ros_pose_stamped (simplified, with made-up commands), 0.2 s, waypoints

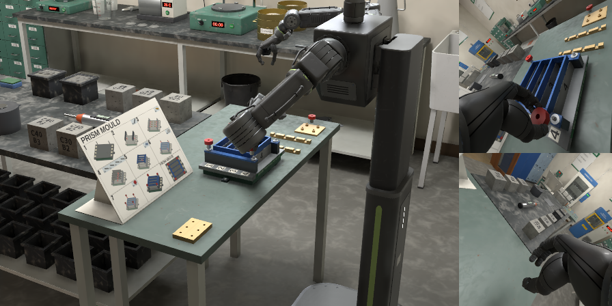R 532 -405 1081, -1 0 -100, 97 26 -1, 27, tips 12 19 105, 20 59 105, 5 60 105, -8 34 55, -18 33 50. L 346 101 941, 0 -1 -100, -81 58 0, 25, tips 13 -20 104, 20 -57 106, 5 -58 105, -8 -35 48, -18 -35 43. Base. Camera -555 1891 1815, 44 -80 -41, -88 -48 -1
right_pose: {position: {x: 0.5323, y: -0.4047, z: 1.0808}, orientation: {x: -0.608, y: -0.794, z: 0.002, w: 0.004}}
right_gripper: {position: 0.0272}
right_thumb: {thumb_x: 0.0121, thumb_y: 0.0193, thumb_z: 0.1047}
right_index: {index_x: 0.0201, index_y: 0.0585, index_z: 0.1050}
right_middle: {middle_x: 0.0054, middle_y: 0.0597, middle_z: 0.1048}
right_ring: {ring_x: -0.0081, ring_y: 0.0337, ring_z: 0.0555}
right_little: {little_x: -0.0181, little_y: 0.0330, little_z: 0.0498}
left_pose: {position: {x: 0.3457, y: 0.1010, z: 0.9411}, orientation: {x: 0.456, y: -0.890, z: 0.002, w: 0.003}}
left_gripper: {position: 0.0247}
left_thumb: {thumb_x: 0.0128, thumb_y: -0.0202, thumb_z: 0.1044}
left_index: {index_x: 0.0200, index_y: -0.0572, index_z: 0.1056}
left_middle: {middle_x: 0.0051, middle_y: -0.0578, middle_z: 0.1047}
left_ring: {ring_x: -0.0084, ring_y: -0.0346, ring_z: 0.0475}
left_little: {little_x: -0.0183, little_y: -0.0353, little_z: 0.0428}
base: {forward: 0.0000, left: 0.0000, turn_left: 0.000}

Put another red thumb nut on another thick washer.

right_pose: {position: {x: 0.5322, y: -0.4047, z: 1.0809}, orientation: {x: -0.608, y: -0.794, z: 0.002, w: 0.004}}
right_gripper: {position: 0.0275}
right_thumb: {thumb_x: 0.0123, thumb_y: 0.0191, thumb_z: 0.1048}
right_middle: {middle_x: 0.0054, middle_y: 0.0603, middle_z: 0.1049}
right_ring: {ring_x: -0.0081, ring_y: 0.0339, ring_z: 0.0550}
right_little: {little_x: -0.0182, little_y: 0.0334, little_z: 0.0493}
left_pose: {position: {x: 0.3436, y: 0.0906, z: 0.9393}, orientation: {x: 0.458, y: -0.889, z: 0.003, w: 0.002}}
left_gripper: {position: 0.0097}
left_thumb: {thumb_x: 0.0135, thumb_y: -0.0314, thumb_z: 0.1021}
left_index: {index_x: 0.0191, index_y: -0.0509, index_z: 0.1041}
left_middle: {middle_x: 0.0051, middle_y: -0.0533, middle_z: 0.1033}
left_ring: {ring_x: -0.0090, ring_y: -0.0351, ring_z: 0.0470}
left_little: {little_x: -0.0178, little_y: -0.0345, little_z: 0.0433}
base: {forward: -0.0001, left: 0.0000, turn_left: 0.000}
